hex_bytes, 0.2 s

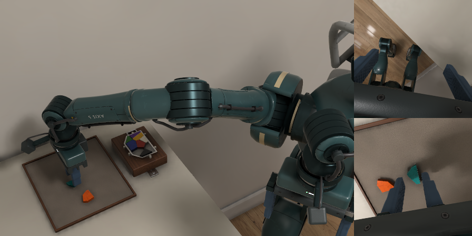R -251 946 806, 0 100 1, -53 -1 85, 30. L 216 708 500, 0 100 0, -89 0 45, 110. Base. Camera 984, 0 68 73, 100 0 0

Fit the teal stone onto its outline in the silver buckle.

8008008007FC8077EDBAF800800800800800800000800800800
